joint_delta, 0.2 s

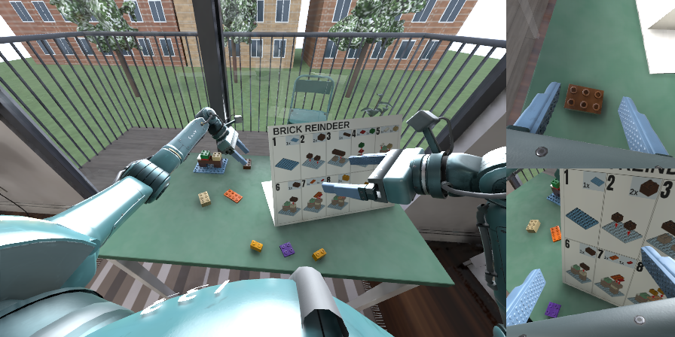R joints 34 32 -15 132 -113 87 -3, 425 -93 227, 45 69 -56, 85 -52 5, 110. L joints 60 24 -31 46 -104 87 -73, 634 209 55, 13 -62 -77, -98 -21 0, 67. Torso joints 287. Base. Camera 110 23 482, 72 21 -67, 28 -96 0

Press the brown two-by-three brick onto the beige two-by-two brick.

L498500500503499497502500 B500500500
